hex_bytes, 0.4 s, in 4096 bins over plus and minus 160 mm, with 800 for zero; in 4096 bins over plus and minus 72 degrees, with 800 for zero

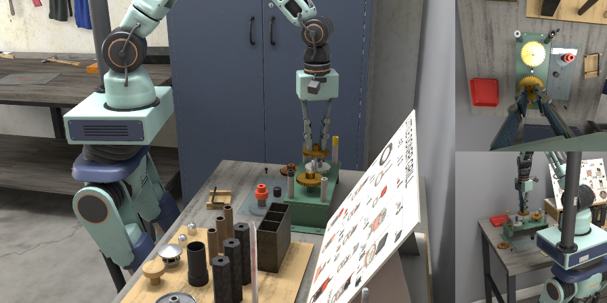R 203 501 1244, 0 100 0, -100 0 -2, 19. Base. Camera 672, -2 38 92, 100 5 0

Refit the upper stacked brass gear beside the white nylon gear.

8008049E6800800800FFF800800800
